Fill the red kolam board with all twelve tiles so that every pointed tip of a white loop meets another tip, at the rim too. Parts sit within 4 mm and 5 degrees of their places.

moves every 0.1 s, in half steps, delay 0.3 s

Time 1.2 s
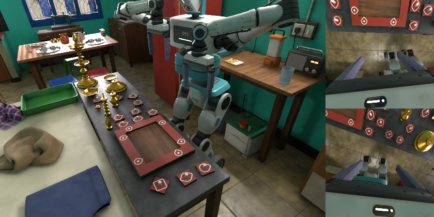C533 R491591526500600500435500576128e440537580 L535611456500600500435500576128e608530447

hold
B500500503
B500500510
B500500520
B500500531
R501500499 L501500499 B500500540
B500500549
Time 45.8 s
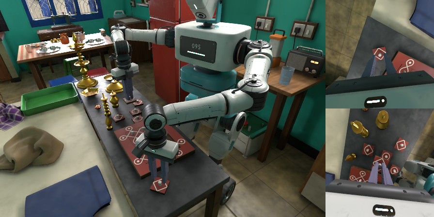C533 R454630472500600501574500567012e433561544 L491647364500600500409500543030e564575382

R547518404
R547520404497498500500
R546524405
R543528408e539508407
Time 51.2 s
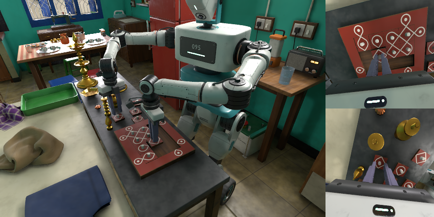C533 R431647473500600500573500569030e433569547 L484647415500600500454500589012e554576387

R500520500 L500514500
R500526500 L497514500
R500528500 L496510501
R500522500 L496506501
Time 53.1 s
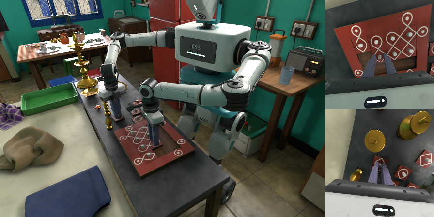C533 R431653473500600500572500569012e433570546 L484650416500600500455500589030e554577387

R550478442501464501500e498486439 L597456492
R553486440499462501500 L604458494500500497540
R555492438497462500500 L605462495
R553494437497462500500 L606462494
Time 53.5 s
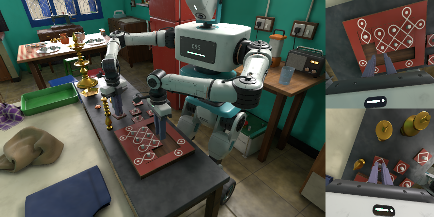C533 R438645465499600500558501581012e433567537 L497639415499600500455500589030e567571380

R553496437499462501500 L608462493501500499500
R555496438499462501500 L606464494
R553496437497462500500 L606466494
R553496437497462500500 L602472495
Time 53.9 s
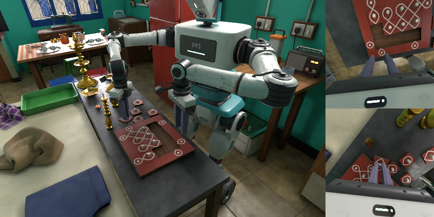C533 R448644453499600499536502593012e434567527 L516632414500600499455500589051e582568376

R555496438497464500500 L594478495
R555498438497464500500e529492435 L575490496
R553498437497462500500 L550502498
R553496437497462500500 L526508498
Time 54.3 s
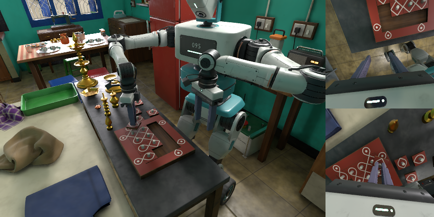C533 R460643439499600497507503600012e437568512 L539624412499600500455500589070e604566376

R553496437497462500500 L510504499
R555498438497462500500 L503502500
R556500437497464500500
R555504438497464500500
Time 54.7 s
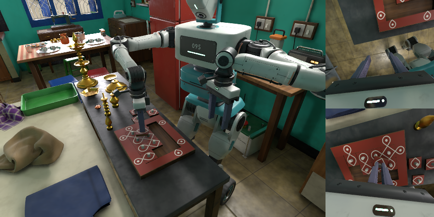C533 R472642426500600496479504598012e444567498 L551624412500600500455500589070e617566378

R552506441497464500500
R541510451497468500500
R531518463497476500500
R518520478499484499500
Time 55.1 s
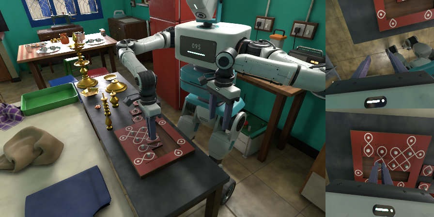C533 R484642412502600495453505588012e454568484 L551624412500600500455500589070e617567378

R507516490
R501510499
hold
hold
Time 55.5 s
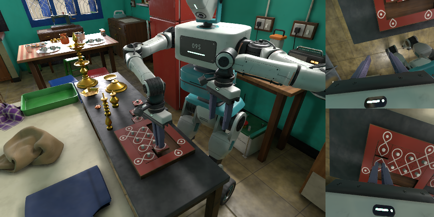C533 R491646404503600495437506577012e463571477 L551624412500600500455500589070e617567378

hold
R500502500
R500506500
R501510501500498500500
R500510500
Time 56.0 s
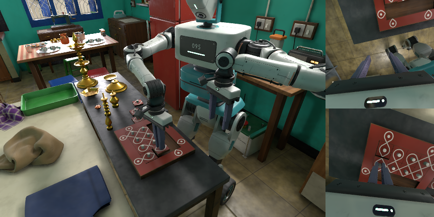C533 R491647404504600495436506577012e463572477 L551624412500600500455500589070e617567378

R499506501
hold
R500504503501500501500
R500508500506500503500
